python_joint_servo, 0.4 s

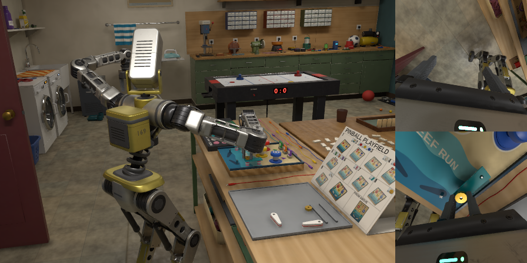R joints 54 62 -57 109 -105 95 24, 408 -300 89, 0 0 -100, 30 -95 0, 26. L joints 21 124 -7 104 125 -97 8, 293 448 359, 0 0 -100, 0 -100 0, 110. Torso joints 366. Base. Camera -912 -1145 748, 71 63 -32, 65 -75 -3
right.servo_j([0.942, 1.082, -1.003, 1.906, -1.835, 1.659, 0.422])
right.gripper.move(0.026)
left.servo_j([0.366, 2.165, -0.124, 1.817, 2.183, -1.696, 0.136])
left.gripper.move(0.110)
torso.move(0.366)
base.move(0.000, 0.000, 0.000)

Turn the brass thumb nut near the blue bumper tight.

right.servo_j([0.920, 1.071, -0.967, 1.902, -1.845, 1.678, 1.325])
right.gripper.move(0.016)
left.servo_j([0.363, 2.166, -0.121, 1.814, 2.184, -1.697, 0.135])
